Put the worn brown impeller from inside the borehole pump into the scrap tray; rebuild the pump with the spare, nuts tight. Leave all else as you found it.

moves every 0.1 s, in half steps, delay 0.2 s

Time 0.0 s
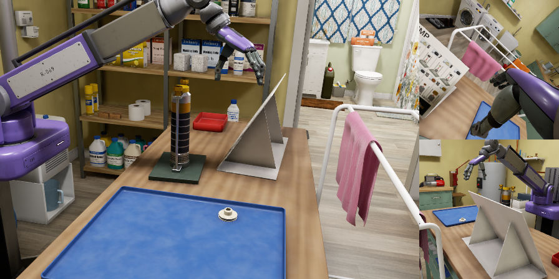C520 R522542497500600500598500481093t515490622i521603619m504605623r487605619l472601598e472503502

R499498499
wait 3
R497500500e499498499
Re497498500
Re499498499
Re497498500
Re499496499
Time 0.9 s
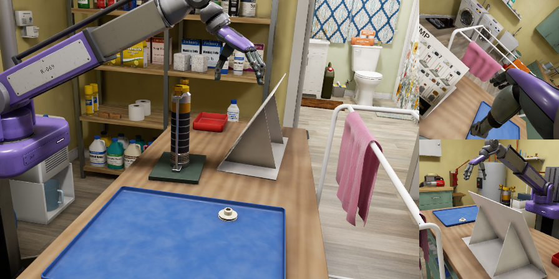C520 R522542497500600500598500481093t515490622i521603619m504605623r487605619l472601598e471503502

Re497496497
R497498497e497494500
Re497496500
Re497494500
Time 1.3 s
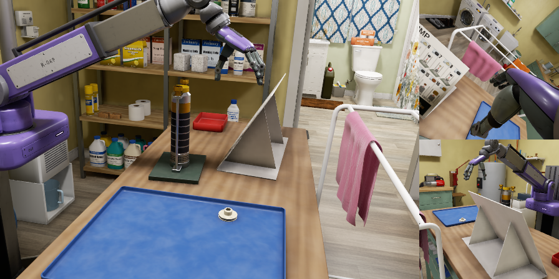C520 R522542497500600500598500481093t515490622i521603619m504605623r487605619l472601598e471502502

Re499496501
Re497494500
Re497494500
Re499496499
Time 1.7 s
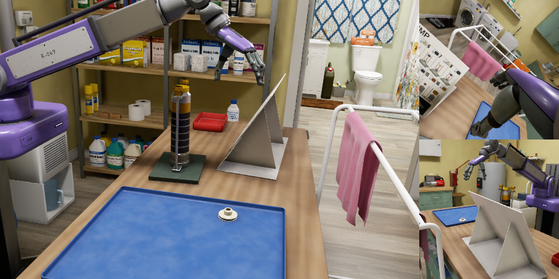C520 R522542497500600500598500481093t515490622i521603619m504605623r487605619l472601598e470501502

Re497494500
Re499494499
Re499494501
Re497492500
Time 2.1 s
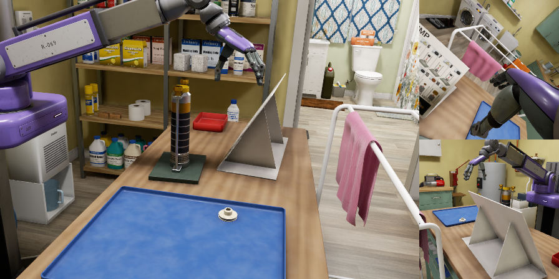C520 R522542497500600500598500481093t515490622i521603619m504605623r487605619l472601598e470500502

Re497492500
Re497492500
Re499494501
Re497494500
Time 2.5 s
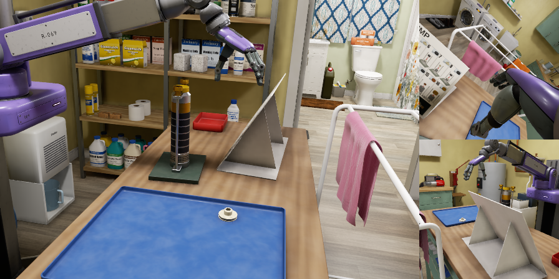C520 R522542497500600500598500481093t515490622i521603619m504605623r487605619l472601598e470498502

Re499494501
R499496499
Re497492500
hold
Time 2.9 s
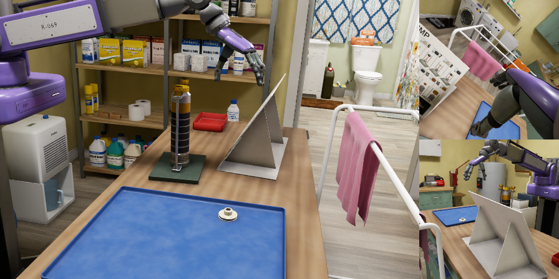C520 R522542497500600500598500481093t515490622i521603619m504605623r487605619l472601598e469497502

R497494500e500496500
hold
R499496499
hold
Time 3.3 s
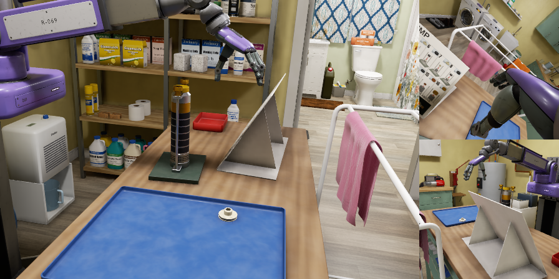C520 R522542497500600500598500481093t515490622i521603619m504605623r487605619l472601598e469496502

hold
hold
B498497500
B492487500
B485474500
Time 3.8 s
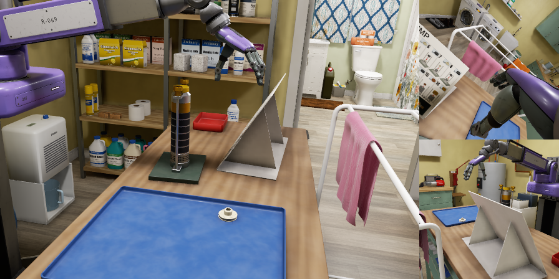C520 R522542497500600500598500481093t515490622i521603619m504605623r487605619l472601598e469496502

B478463500
B475458500
B475459500
B480466500
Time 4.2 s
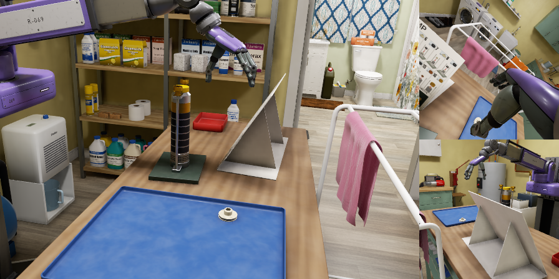C520 R512542485500600500598500481093t515490622i521603619m504605623r487605619l472601598e457496488

B487478500
hold
hold
hold
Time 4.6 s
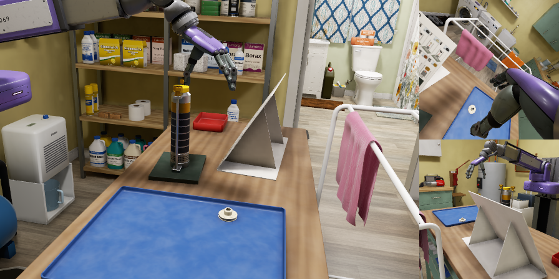C520 R502541474500600500598500481093t515490622i521603619m504605623r487605619l472601598e450496480

hold
hold
hold
hold
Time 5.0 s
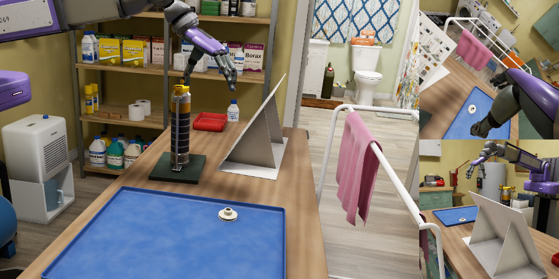C520 R502542475500600500598500481093t515490622i521603619m504605623r487605619l472601598e450496480

hold
Rr500497501
Ri501500500m501500500r500478503l501490505
Ri502500500m502500500r501450493l503466506
Rr503434467l507442491
Rr503451460l508445473
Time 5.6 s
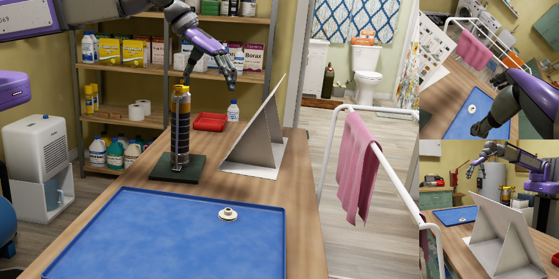C520 R502542475500600500598500481093t515490622i522603619m504605623r487593622l472596601e450496480

Ri501500500r502478468l506464467
Rr501495485
hold
R494498503500502500500t500503500i500498501m500498500r501498495l501499496
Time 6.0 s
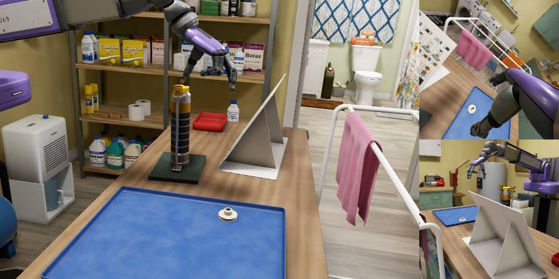C520 R502542475500600500598500481093t515490622i524603619m506605623r490534584l480534577e450496480

R485494519500508500500t500506500i500495502m500494500
R474490539500516500500t500509500i500492502m500491500l501500499
R460486565500528500500t500510500i500491503m500489500r500499499
R449488582500536500500t500511500i500491502m500489500
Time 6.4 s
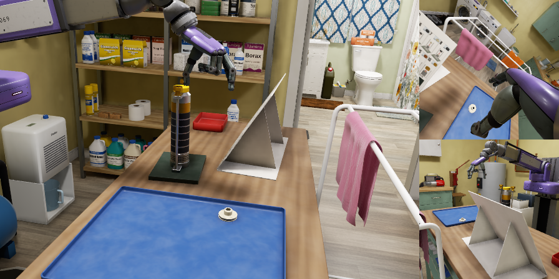C520 R501541478500600500597500477091t515494622i524600620m506601623r491532578l481532570e447496485

R444490593500538500500t500511500i500493502m500489500
R443492595500538500500t500511500i500492501m500489500
R443496592500538500500t500508500i500491500m500489500
R448500583500536500500t500506500i500489500m500493500
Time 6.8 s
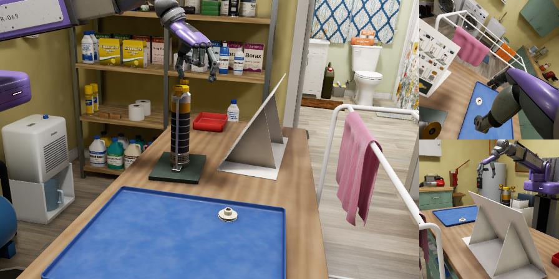C520 R491539494500600500589500454066t515507622i524590623m506588623r491531578l482532570e439495505

R462500563501528501500t500505500i500491500m500495500
R475500540500518503500t500505500i500496500m500496500
R488500519t500499500m500498500
R494500506501502501500t501516496i499489499m500488497r500499497l501500498
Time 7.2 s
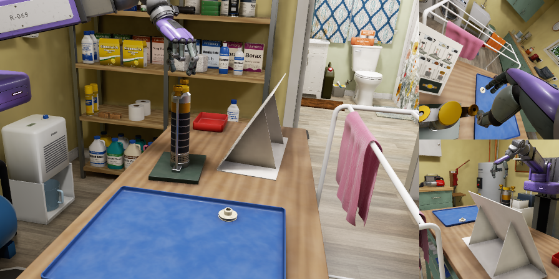C520 R482539510501600500576499435047t515515622i524578623m506578623r491531578l482532570e434495520

Rt500498500i500499500m501499500r500500499l500500501
Rt499500500
Rt499495501r500500501
hold
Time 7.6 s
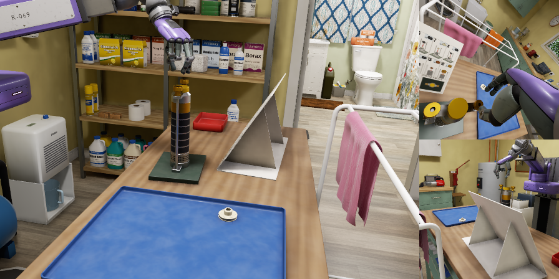C520 R481539512500600500575500434036t516522621i523573623m506572622r491531577l482532570e434495521

R498498496
R497498494
hold
hold
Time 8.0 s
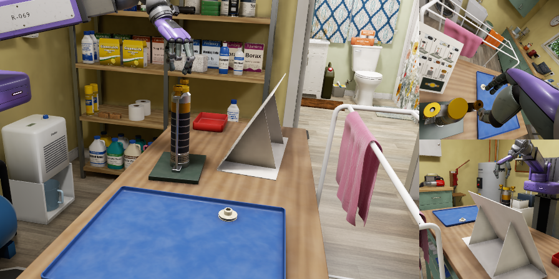C520 R481539511500600500575500434042t515519622i524576623m507576623r491531578l481532571e434495521

hold
R497500497500508500500t500502500i500498500m500497500
R497500497500516500500i500499500m500499500l501501500
R498504496500524500500t501516497i499492499m499492498r500499497l501500498
R497506494500532500500t500501500i500499500m500498500r500500499l501501500
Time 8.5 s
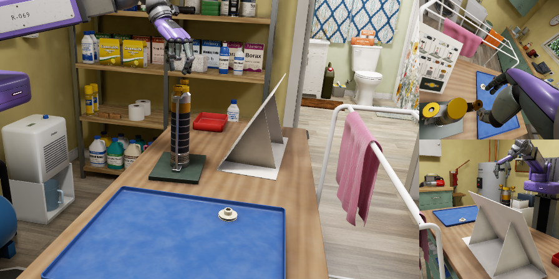C520 R481539511500600500573500431040t515520622i524575623m507574623r491531578l481532571e434495522

R497508494500536500500t500500501
R497508497500538500500t501514496i500492499m500492498r500500498l501500499
R497508497500540500500t500499500i501500500m500501500r500500501l500500501
R497508494499540501500i501500500r500500501
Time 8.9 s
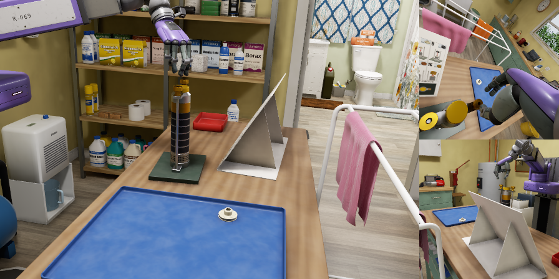C520 R480541510500600500555500417033t515524622i523573623m507571623r491531578l482532570e439496526

R497508494499540501500t499490502i500504500r500500501
R497508494500538500500i500501500
R497508494500540500500
R496508496500540500500
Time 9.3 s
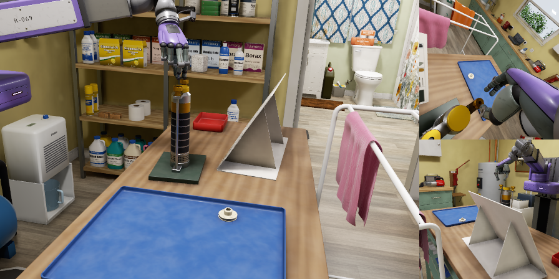C520 R480543510500600500530500405032t515524621i524572623m506572622r491531578l482532570e445498529

R497508497500538500500
R498508496501538501500
R498508496501538501500
R497508494500538500500
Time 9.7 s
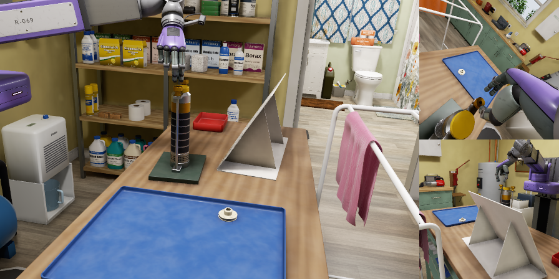C520 R480545510501600500502500400033t515523622i524572623m506572623r492531578l482532570e452499531

R497510494499532501500
R498512496499524501500
R499520499500516500500
R499524499500510500500
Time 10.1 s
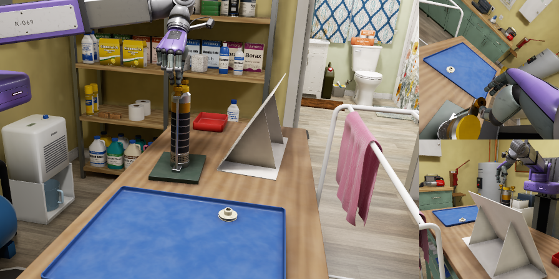C520 R480547509500600499478500402033t515523622i524572623m506572623r492531578l482532570e458501531

R497516497
hold
hold
Rt500501500
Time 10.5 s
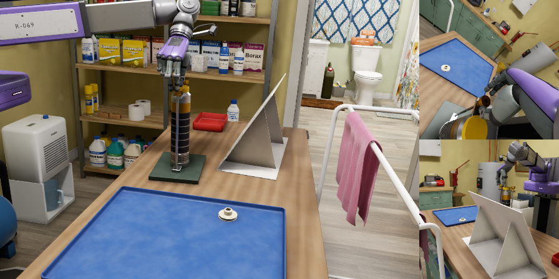C520 R480551509500600499472499404034t515523622i524572623m506572623r492531578l482532570e460504531

hold
R499498501
R500498503503502500500
R500498503
R499498501
hold
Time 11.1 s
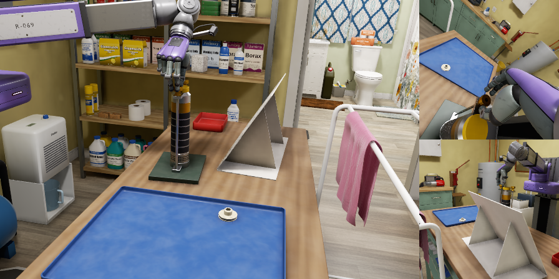C520 R480551509500600500471500404033t515523622i524572623m506572623r492531578l482532570e460504531

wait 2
Rt500503500i500499500m500497500
Rt500506500i500495500m500494500
Rt500509500i500492500m500491500
Rt500504500i500491500m500496500
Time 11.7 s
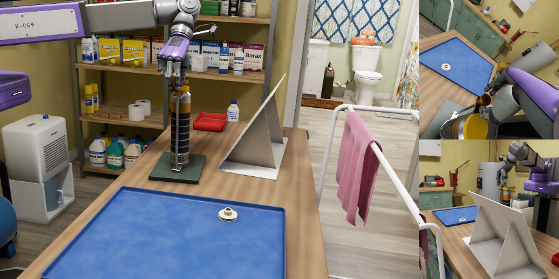C520 R480551510500600500471500404029t515526622i524570623m506569623r492531578l482532570e460504531

Rt500498500i500497500m500496500
Rt500502499i499501500m500499500
Rt501511497i499498499m500496499r500499498l501500499
Rt502519494i499493498m499493497r500499496l502499496
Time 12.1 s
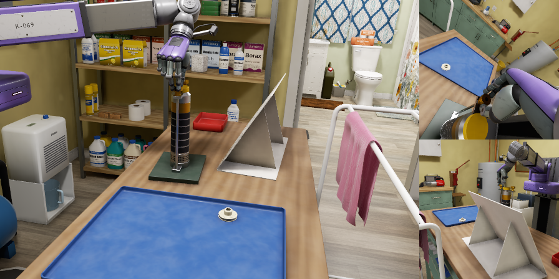C520 R480551510500600500471500404023t515527622i524565623m507564623r492531578l482532570e460504531

R499498499499482499500t501513497i499495499m499495498
R497498497499450499500t501514496i499494499m500494498r500499496l502499496
R497498497500418500500r500499496l502499496
R497498497500398500500t501515495i499493498m500493497r500499496l501499496
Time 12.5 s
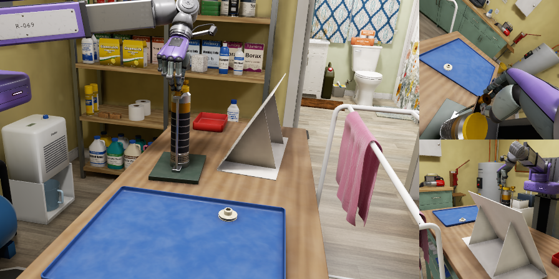C520 R480551510500600500486500401020t515529622i523565623m506564623r492530575l483531566e456504531

R497498497500388500500t501517494i499492498m500492497r500499496l501499496
R497498497500386497500t501519493i499491497m499491496r500499496l501500497
R497498497500386497500t501520492i499490497r500499496l501500497
R497498497501386499500r500499496l500500498
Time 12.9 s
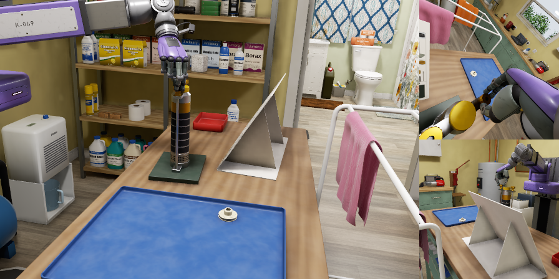C520 R480551510499600500548501412019t516530622i524564623m506563622r492529571l484530562e442504527

R497498497501384499500t501519493m500491496r500499496l500500498
R497498497503386497500
R497498497503386497500m500490496r500500496l500501499
R500498497501386499500
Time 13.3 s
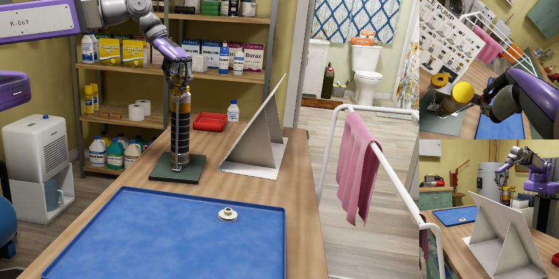C520 R480551510499600499599501484018t516531621i524565623m506564622r492528567l484530558e427505508

R500498497501386499500
R499498499503384500500
R499498499503390500500
R499498499503402500500
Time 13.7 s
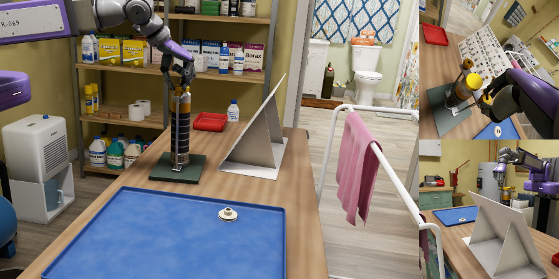C520 R480551510500600499580501560018t515531621i524565623m505564622r492528565l483531557e435505492

R499498499503428500500
R499498499503464500500
hold
hold
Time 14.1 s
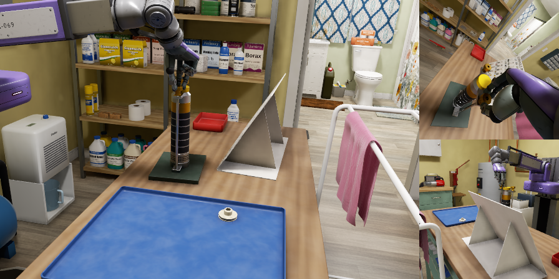C520 R480551510501600500541500591018t515531621i524565622m505564622r492528565l483531557e447505485

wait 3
R497498500
Rt500518494r500501498
hold
hold
R497498500499502501500t501510497i499495499m500495498r500500499l501500500
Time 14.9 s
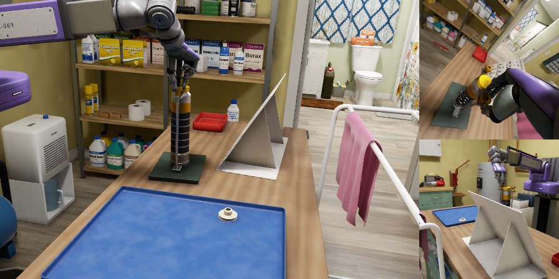C520 R480551510501600500541500591018t515531621i524564622m505564622r492528565l483531557e447505485

R497498500500508503500t501500500i500501500m500501500r500499500l500499500
R497498500501536501500t501500500l500500501
R496500499500566500500t501500500i500501500l500500501
R496500499499592499500t501500500i500501500m500501500
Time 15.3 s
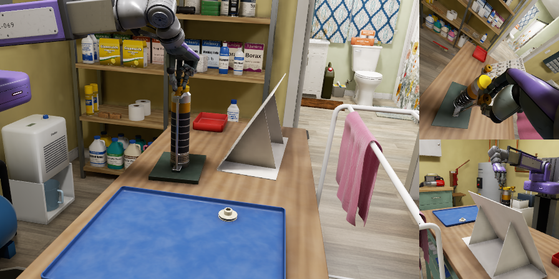C520 R480551510499600500545500589021t514529622i524565623m505565623r493528565l483530557e445504486

R497498500499608499500t501499500i500502500
R497498500500614497500t501496499i500505500m500503499
R499498499500614497500i500504500m500504499
R499498499499612499500i500501500
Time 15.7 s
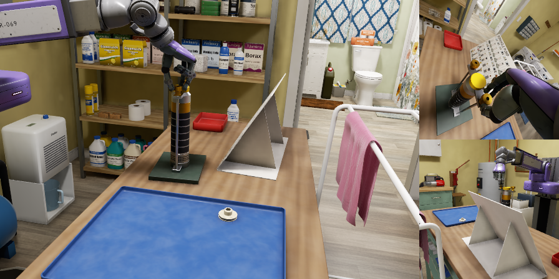C520 R480552510498600500590501543024t515528622i524567623m506567623r493528565l483530557e431505497

R499496499499612499500t500498500m500502500r500501502l500500502
R499496499497614497500t500499501i500500501m500501501r499501505l500501505
R499496499496616499500i500502500r499500506l500501510
R501498499497614500500m501501501r499502509
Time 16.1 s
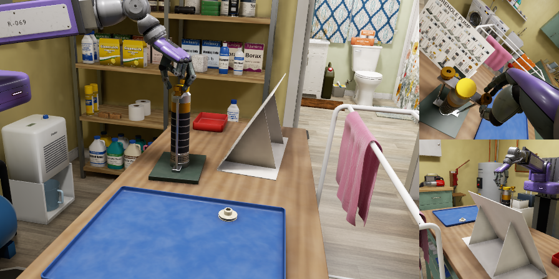C520 R479552510499600501594502466030t515524621i524569623m506571622r493528566l483530558e429505514

R501498499497614500500i499501500l500501505
R500498497497614500500r500502504l500501504
R499498499499612501500r500501502
R500498497499604501500
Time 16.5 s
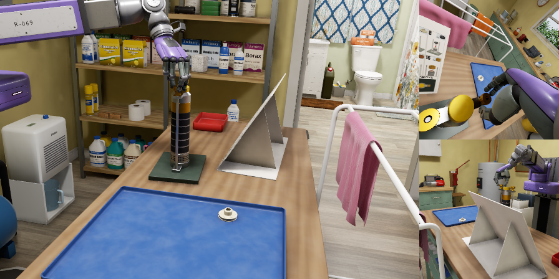C520 R480551510500600501541501409033t515524622i524571623m506572623r492530576l482531567e443504528

R500498497499588501500l500501502
R499498499499554501500l500501502
R497498497500522503500
hold
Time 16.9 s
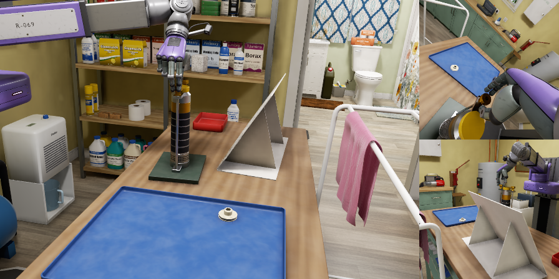C520 R480551510501600500476500403033t515524622i523571623m507572623r492531578l482532569e459504531

Rl500500501
hold
Rt500504500i500495500m500496500
Rt500505500i500493500m500492500
Rt500505500i500493500m500494500
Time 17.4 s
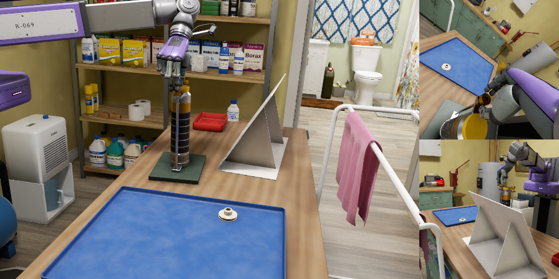C520 R480551510500600500472500404032t515524622i523571623m507572623r492531578l482532570e460504531

Rt500505500i500494499m500494500
Rt500502499i500497499m500499499
Rt501508497i499494499m500496498r500500498l501500499
Rt501514495i499492498m499494497r500499496l501499496
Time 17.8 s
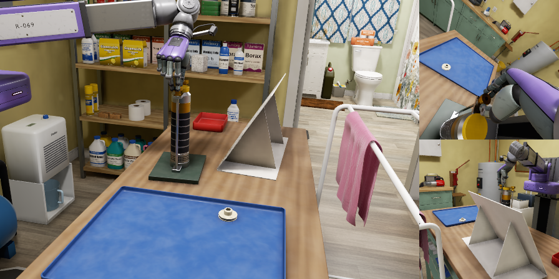C520 R480551510500600500472500404022t515528622i524565623m507565623r492531578l482532570e460504531

R499498499t502515495i499491498l502499496
R499498499500482500500t502515495i499490498m500494498r500499496l502499496
R500498497500452500500r500499496l502500496
R500498497500420500500t502512497i499491498m500496499r500499496l501499496
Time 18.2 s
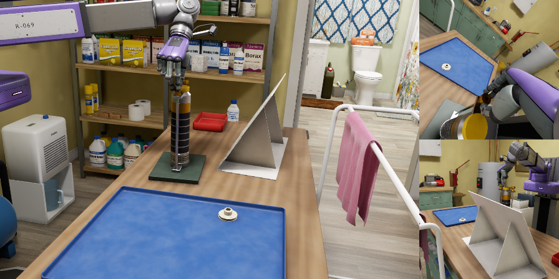C520 R480551510500600500473500404019t515529621i524564623m506563622r492530575l483531566e459504531

R499498499501400499500t502510497i499493498m500497499r500499496l501499496
R499498499501390499500t502511497i498492499m500496499r500499496l500499496
R499498499500386497500t502513496i498491498m500495498r500499496
R499498499500386497500t502514496i498490498m500494498r500499496l500500498
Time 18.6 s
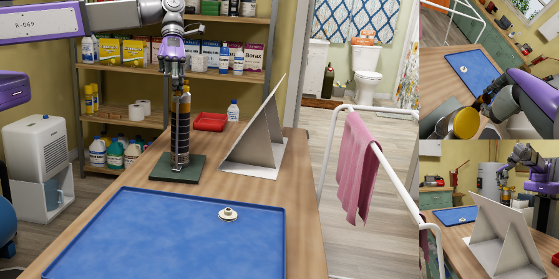C520 R480551510499600500530501405020t515529621i524565623m506563622r492529571l484530561e442504527

R497498500501386499500r500499496l500501498
R497498500501386499500r500500496
R497498500501388499500
R497498500503388500500
